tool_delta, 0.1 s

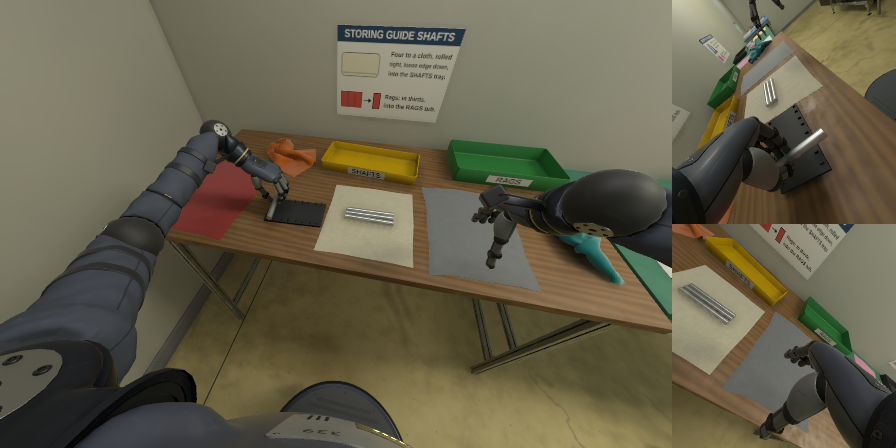R 306 363 287, 0 100 0, 21 0 98, 96, tips 15 -12 123, 21 106 124, 4 106 125, -13 107 122, -28 104 102. L -191 461 519, 5 100 -1, -99 5 11, 10, tips 16 -37 122, 20 -63 125, 4 -62 125, -13 -61 121, -28 -61 109. Base. Head 12 48. Camera 1364, 0 74 67, 100 0 0

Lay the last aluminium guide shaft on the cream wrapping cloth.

R500499500 L507470501500499483490t501488495i500509497m500505498r500500500l500500500 B500500500
